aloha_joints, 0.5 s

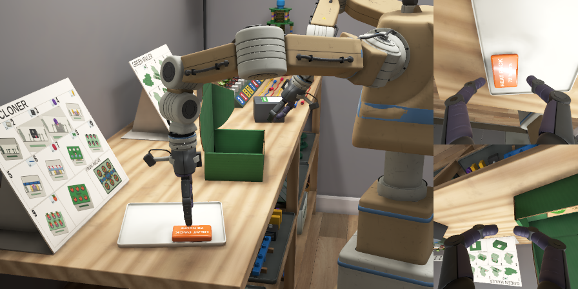R joints 113 4 -120 118 -69 -23 117, 431 -130 909, 55 -4 -84, 8 100 0, 24, tips 0 -20 130, 0 20 130. L joints 115 64 -130 87 -73 14 -130, 351 510 864, -5 -4 -100, 50 -86 1, 75, tips 0 46 146, 0 -45 147. Torso joints 475. Base. Camera -320 1594 1409, 46 -84 -29, -88 -48 0
[1.999, 1.120, -2.274, 1.512, -1.278, 0.241, -2.261, 0.59, 0.000, 0.046, 0.146, 0.000, -0.045, 0.147, 1.980, 0.068, -2.100, 2.057, -1.211, -0.408, 2.036, 0.19, 0.000, -0.020, 0.130, 0.000, 0.020, 0.130, 0.475, 0.000, 0.000, 0.000]

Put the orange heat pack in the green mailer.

[1.902, 1.106, -2.271, 1.498, -1.190, 0.218, -2.253, 0.51, 0.000, 0.042, 0.144, 0.000, -0.042, 0.145, 1.980, 0.068, -2.100, 2.056, -1.211, -0.408, 2.036, 0.19, 0.000, -0.020, 0.130, 0.000, 0.020, 0.130, 0.475, 0.000, 0.000, 0.000]
